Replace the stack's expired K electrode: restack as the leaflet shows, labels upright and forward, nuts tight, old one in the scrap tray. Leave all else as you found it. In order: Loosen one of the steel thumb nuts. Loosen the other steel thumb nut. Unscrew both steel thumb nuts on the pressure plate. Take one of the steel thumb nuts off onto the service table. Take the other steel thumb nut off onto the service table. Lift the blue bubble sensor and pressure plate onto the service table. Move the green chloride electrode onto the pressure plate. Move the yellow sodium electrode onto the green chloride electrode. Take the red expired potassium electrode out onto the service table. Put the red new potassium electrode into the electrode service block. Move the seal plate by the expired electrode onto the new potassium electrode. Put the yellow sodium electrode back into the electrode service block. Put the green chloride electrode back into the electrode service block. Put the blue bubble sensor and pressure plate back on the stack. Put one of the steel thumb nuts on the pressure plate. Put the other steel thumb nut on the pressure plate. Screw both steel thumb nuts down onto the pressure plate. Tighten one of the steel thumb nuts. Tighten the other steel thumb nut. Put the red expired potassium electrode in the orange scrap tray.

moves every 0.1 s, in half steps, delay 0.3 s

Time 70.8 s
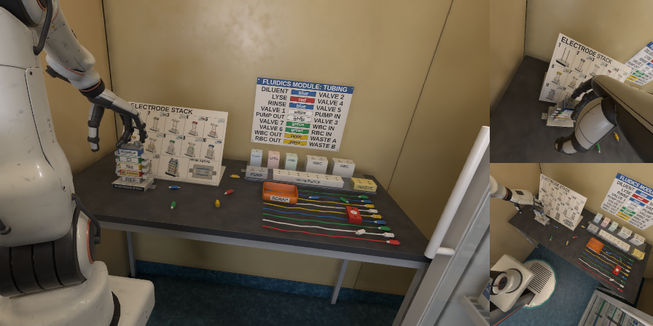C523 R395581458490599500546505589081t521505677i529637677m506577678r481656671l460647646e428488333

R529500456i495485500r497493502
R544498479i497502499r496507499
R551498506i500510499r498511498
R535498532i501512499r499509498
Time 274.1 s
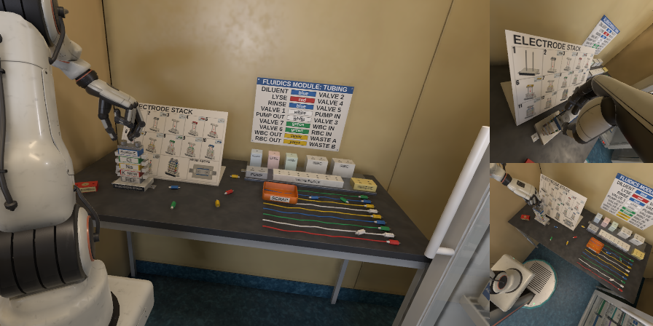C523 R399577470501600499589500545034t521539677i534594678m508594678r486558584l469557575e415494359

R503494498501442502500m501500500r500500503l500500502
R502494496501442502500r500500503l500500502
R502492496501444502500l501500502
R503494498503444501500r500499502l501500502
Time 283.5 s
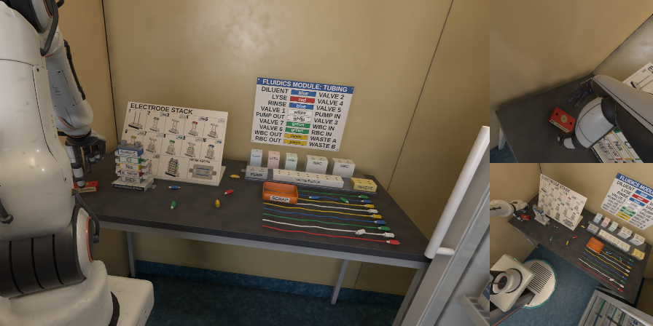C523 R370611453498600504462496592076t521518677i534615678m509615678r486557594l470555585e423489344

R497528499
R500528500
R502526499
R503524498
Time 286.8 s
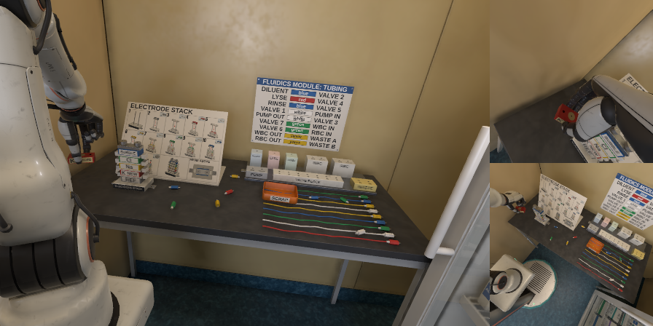C523 R370590453498600505465495594035t521542677i531599681m505599682r486557594l470555585e427488334

R604468507497526499500
R611488508499530498500
R612502509499530498500
R612504509498530497500
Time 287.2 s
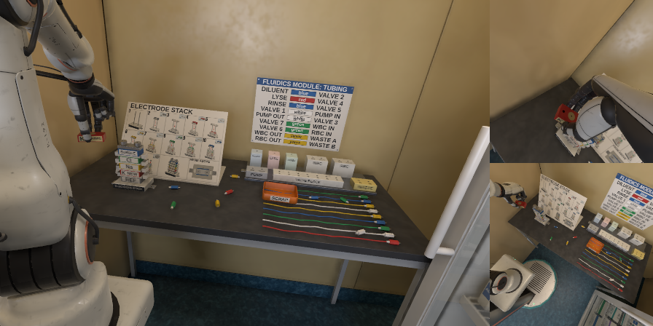C523 R383572454498600504477495597035t521542677i531599681m505599682r486557594l470555585e430488325

R615506510498530497500
R614508508500530496500
R614508508500530496500
R614508508500530496500
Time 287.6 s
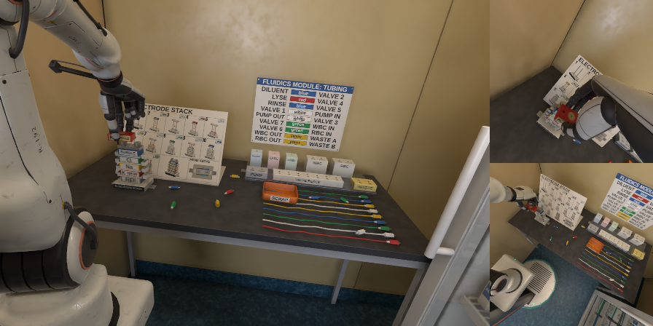C523 R406571456498600503498497600035t521542677i531599681m505599682r486557594l470555585e430488321

R612508509501530497500
R612508509500530496500
R614506508500530496500
R614506508500530496500
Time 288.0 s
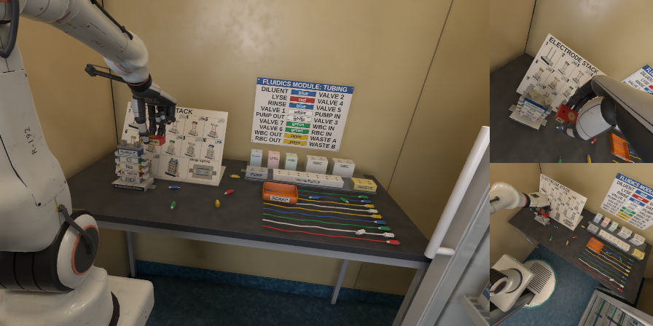C523 R430573458499600503520498598035t521542677i531599681m505599682r486557594l470555585e429488322

R614506508500530496500
R614506508501532494500
R611506508502530496500
R611506508501530497500
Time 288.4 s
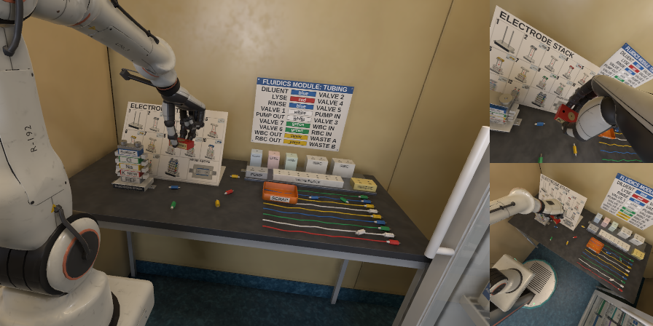C523 R454575460500600502541498591035t521542677i531599681m505599682r486557594l470555585e428488327

R614508508500530496500
R617508509501530494500
R614508508501530494500
R613506506500532496500
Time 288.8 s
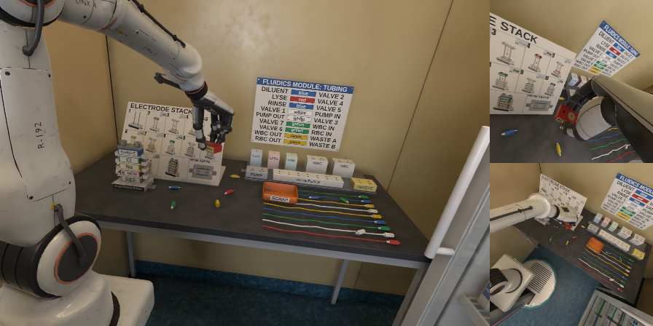C523 R477576462500600502560498580035t521542677i531599681m505599682r486557594l470555585e431488335

R611506508500530496500
R611508508502530496500
R613514506502530496500
R610522506501530494500
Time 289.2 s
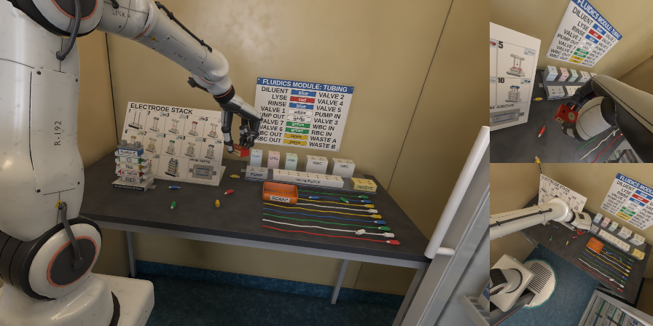C523 R502578464502600501576498565035t521542677i531599681m505599682r486557594l470555585e437490347

R599540506501526494500
R587562506501524494500
R566584503502518496500
R544592503502512496500
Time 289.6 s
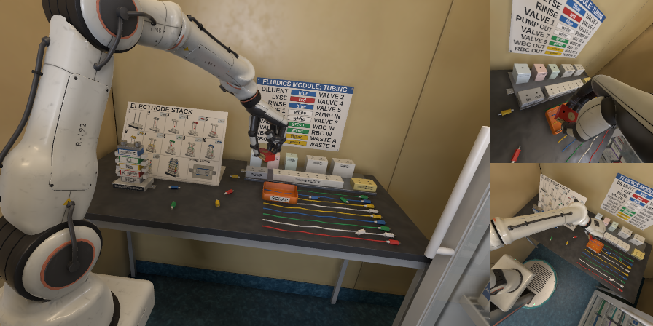C523 R525581466502600501588497547035t521542677i531599681m505599682r486557594l470555585e446494358

R523584499
R509568499501504497500
R501536497501502497500
hold
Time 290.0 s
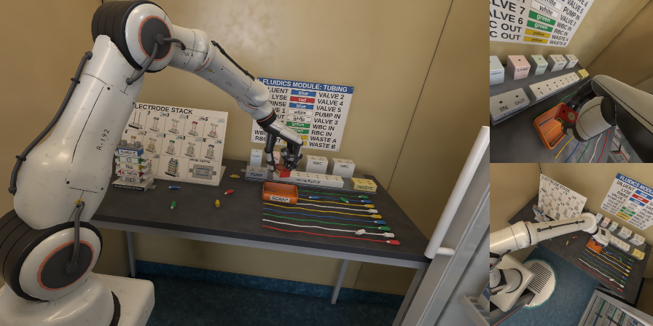C523 R540598467503600501594497535035t521542677i531599681m505599682r486557594l470555585e455501368

hold
hold
hold
hold
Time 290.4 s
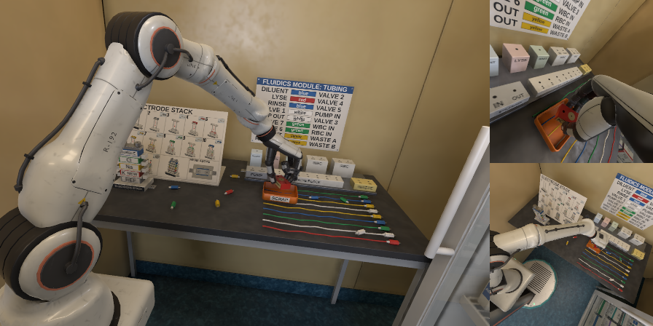C523 R541607467504600501594496533035t521542677i531599681m505599682r486557594l470555585e457503371

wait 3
R497512502
R496526505499498498500
R498534504
R498530501
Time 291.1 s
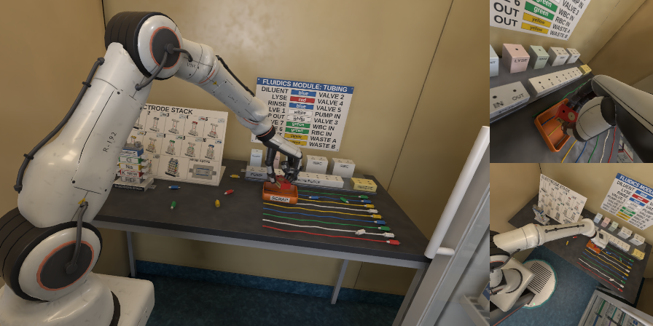C523 R541607467505600501594495533035t521542677i531599681m505599682r486557594l470555585e457503371

R499530498
R499526498
R498514497
hold
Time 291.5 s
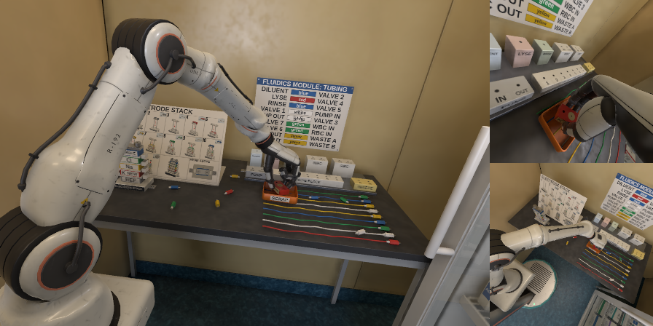C523 R541615468505600500594495534035t521542677i531599681m505599682r486557594l470555585e458505374

R499498498
hold
hold
R499500498
R499502498
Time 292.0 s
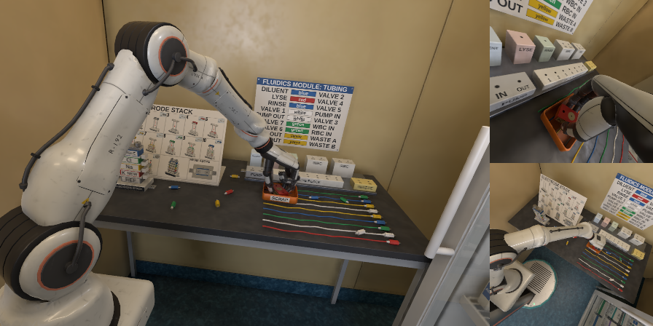C523 R541618468505600501594495534035t521542677i531599681m505599682r486557594l470555585e459506375

R499504498
R499504498
R499504498
R499504498
R499498498
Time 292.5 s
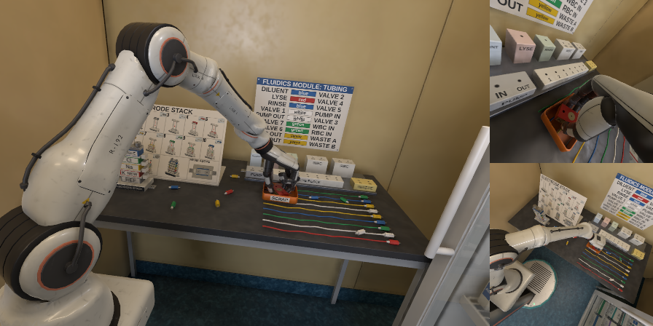C523 R541619468505600501594495534035t521542677i531599681m505599682r486557594l470555585e459507375

hold
hold
hold
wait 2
R498498497t499506499i500495499m500493498
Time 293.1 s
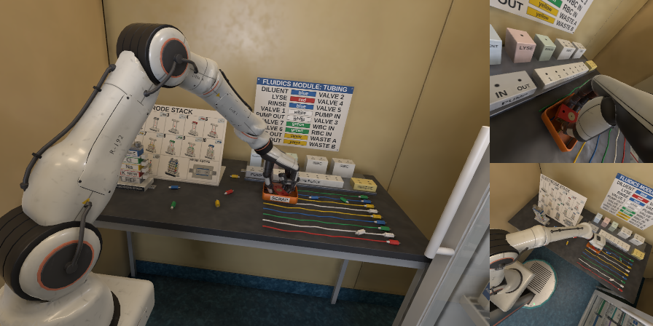C523 R541619468505600501594495534035t521542677i531598681m505599682r486557594l470555585e459507376

Rt500502500i500498500m500497500
R499496498t500500499i500501500m500501500
R499494498t500500499i500502500m500502500
R499490498t500499500i499502500m500502500
R499482498t500498500i499503499m500502499
R499472498t500496500i500505499m500504499
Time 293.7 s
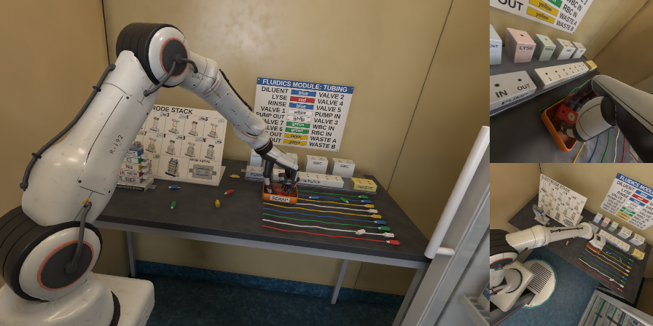C523 R541619468505600501594495534037t521540678i532599681m505599682r486557594l470555585e459507376

R499464498t500492499i501505498m502505497
R499450498t500488499i502507498m503507497
R498436497t500485500i502509499m502510498
R498422489t501488500m501508499
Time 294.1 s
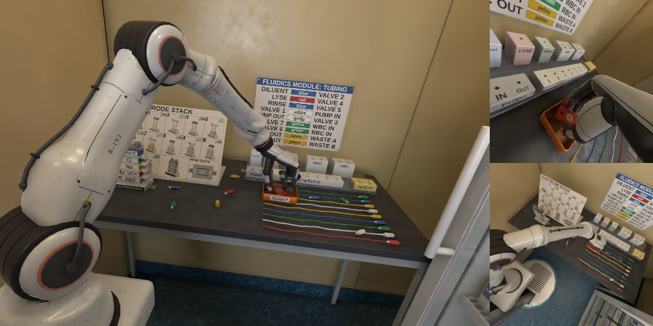C523 R541616468505600501594495534043t521538677i531603680m505603682r486557594l470555585e458506375

R497414481m501503499
R495414465
R493418452t500499500i501500499
R493420445
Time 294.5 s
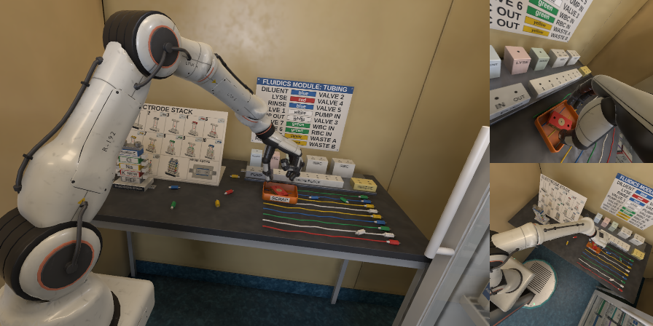C523 R541603468505600501594495534069t521522677i533612679m508613679r486557594l470555585e455502370

R493424445
R495438451
R496454464
R497476481
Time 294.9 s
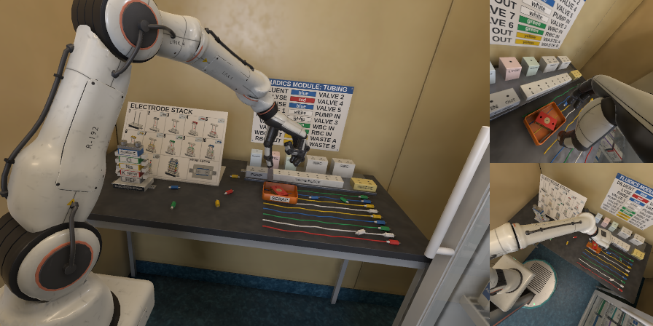C523 R540585459506600501594494534072t522519677i534613678m509613678r486557594l470555585e450496360

hold
hold
hold
hold
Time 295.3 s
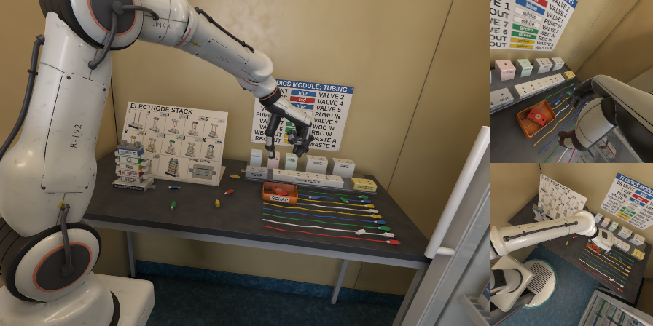C523 R539575451505600501594495534072t521519677i534613678m509613678r486557594l470555585e446492353

hold
hold
hold
hold
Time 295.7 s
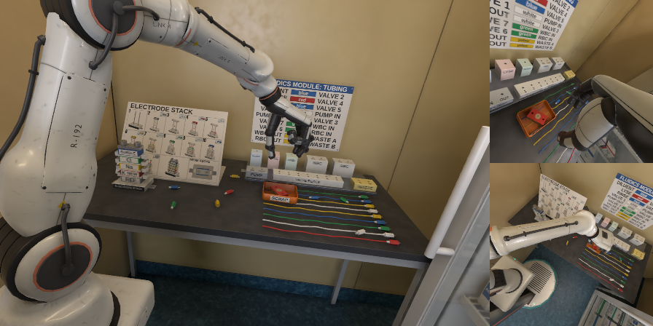C523 R539575451505600501594495534072t521519677i534613678m509613678r486557594l470555585e446493353

hold
hold
hold
hold
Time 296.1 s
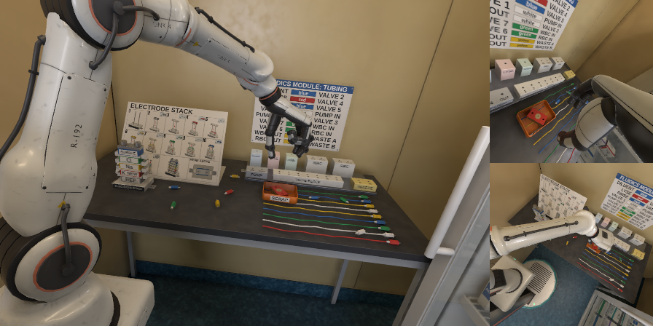C523 R539575451505600501594495534072t521519677i534613678m509613678r486557594l470555585e446493353

hold
hold
hold
hold
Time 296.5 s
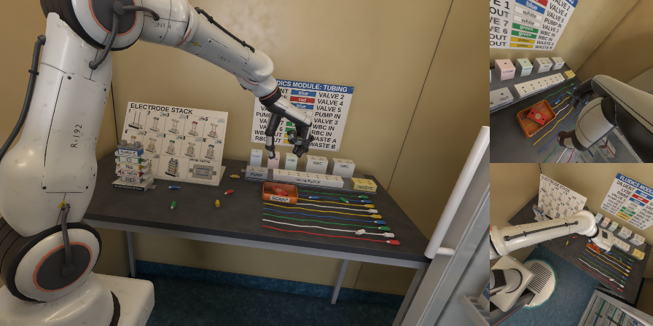C523 R539575451505600501594495534072t521519677i534613678m509613678r486557594l470555585e446493353

done
